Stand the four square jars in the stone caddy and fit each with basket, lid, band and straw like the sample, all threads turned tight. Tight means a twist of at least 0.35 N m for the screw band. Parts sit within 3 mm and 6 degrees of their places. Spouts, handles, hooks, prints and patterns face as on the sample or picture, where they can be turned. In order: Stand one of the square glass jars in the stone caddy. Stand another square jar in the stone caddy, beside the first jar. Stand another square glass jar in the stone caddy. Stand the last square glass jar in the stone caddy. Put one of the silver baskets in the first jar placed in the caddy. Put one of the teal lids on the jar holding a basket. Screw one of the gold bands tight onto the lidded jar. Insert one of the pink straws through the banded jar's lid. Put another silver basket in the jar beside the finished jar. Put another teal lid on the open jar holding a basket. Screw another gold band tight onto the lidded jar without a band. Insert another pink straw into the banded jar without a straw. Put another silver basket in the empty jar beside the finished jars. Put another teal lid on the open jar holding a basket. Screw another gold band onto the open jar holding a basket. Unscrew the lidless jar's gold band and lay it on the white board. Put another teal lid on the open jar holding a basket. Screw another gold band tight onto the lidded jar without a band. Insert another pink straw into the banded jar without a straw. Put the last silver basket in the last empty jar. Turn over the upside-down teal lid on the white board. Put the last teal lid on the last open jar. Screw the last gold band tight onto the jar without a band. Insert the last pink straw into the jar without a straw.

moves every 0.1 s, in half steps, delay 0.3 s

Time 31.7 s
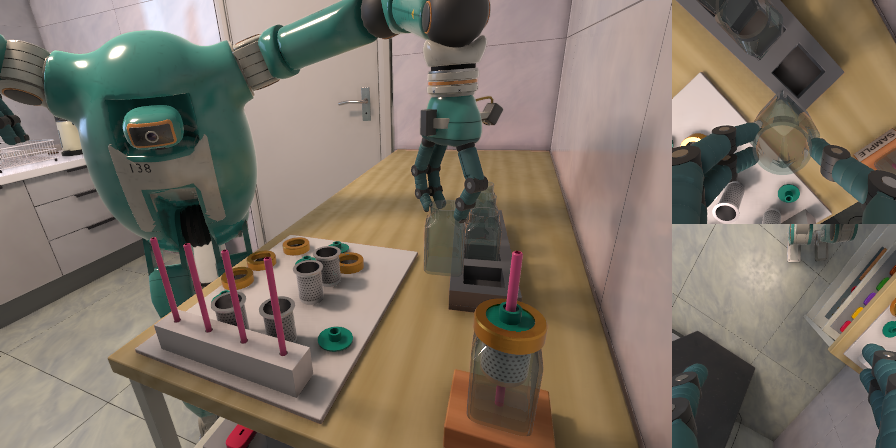C522 R371510373500600500597500524126t500425646i512574647m488574647e300448398 L538546374498600500538501408040t500528645i512472647m488472646e523476445

L517516501
hold
L500500500
hold
hold
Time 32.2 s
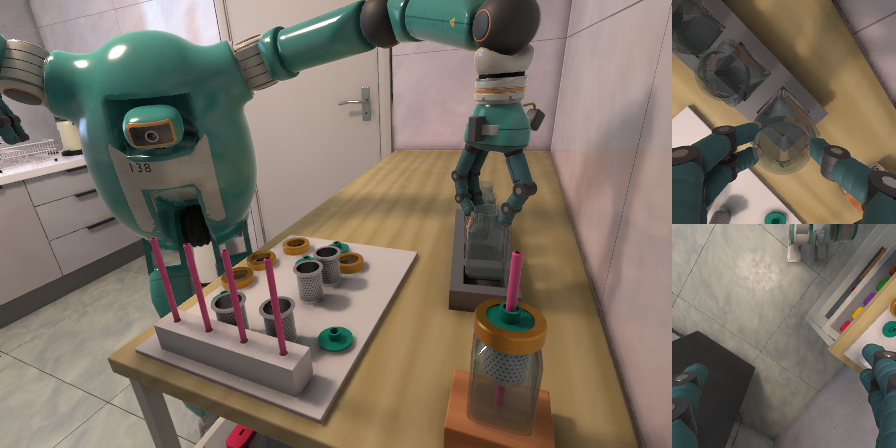C522 R371510373500600500597500524126t500425646i512574647m488574647e300447398 L548550374499600500540501408040t500528645i512472647m488472646e523479443

L500504500
L500508500
L500510500501500502500
L500508500
L500508500
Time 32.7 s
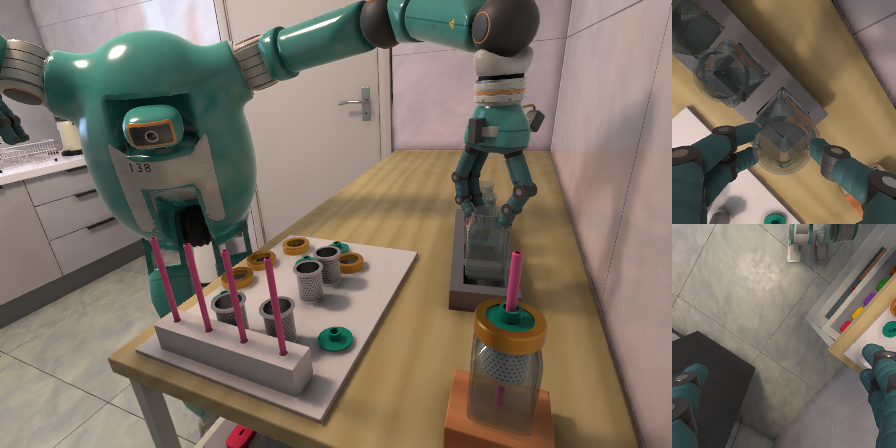C522 R371510373500600500597500524126t500425646i512574647m488574647e301447398 L548551374499600500540500408040t500528645i512472647m488472646e523480443

L500508500
L500510500
L500510500
L500508500
L500508500
